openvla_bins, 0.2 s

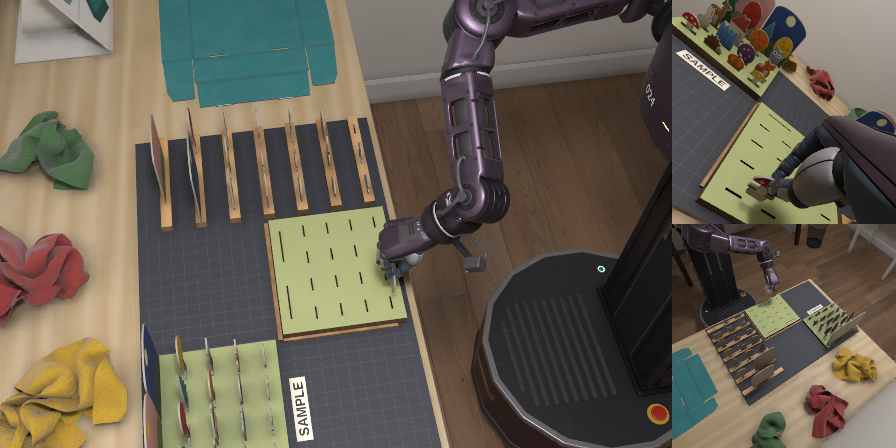R 90 74 1285, -7 55 83, -100 0 -8, 0, tips 12 35 105, 14 46 106, 5 37 57, -8 35 51, -18 34 46. Base. Camera 1206, 0 -56 -83

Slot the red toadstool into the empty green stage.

130 139 135 128 128 128 0 128 128 128 128 128 128 128 128 128 128 128 128 128 128 128 128 128 128
